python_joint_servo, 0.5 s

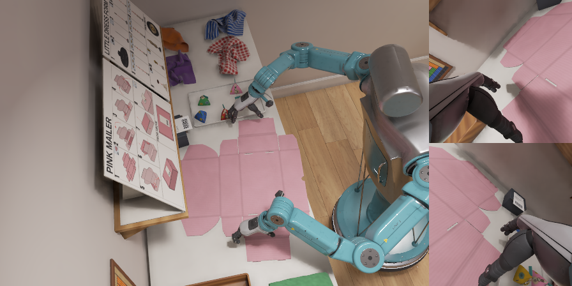R joints 79 53 -51 109 54 -93 52, 584 -286 871, -10 2 -99, 98 -15 -10, 96, tips 15 -12 123, 21 106 124, 4 106 125. L joints 82 33 -47 85 50 -88 26, 665 222 869, -10 1 -99, -98 15 10, 96, tips 15 12 123, 21 -106 124, 4 -106 125. Torso joints 158. Base. Camera 733 795 2213, 0 -59 -80, -98 16 -12
right.servo_j([1.383, 0.922, -0.884, 1.903, 0.947, -1.620, 0.914])
right.gripper.move(0.096)
right.move_thumb(0.015, -0.012, 0.123)
right.move_index(0.021, 0.106, 0.124)
right.move_middle(0.004, 0.106, 0.125)
left.servo_j([1.430, 0.580, -0.813, 1.483, 0.881, -1.537, 0.458])
left.gripper.move(0.096)
left.move_thumb(0.015, 0.012, 0.123)
left.move_index(0.021, -0.106, 0.124)
left.move_middle(0.004, -0.106, 0.125)
torso.move(0.158)
base.move(0.000, 0.000, 0.000)

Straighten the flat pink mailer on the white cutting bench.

right.servo_j([1.259, 0.929, -0.921, 1.906, 0.848, -1.505, 0.941])
left.servo_j([1.318, 0.593, -0.832, 1.493, 0.827, -1.436, 0.464])
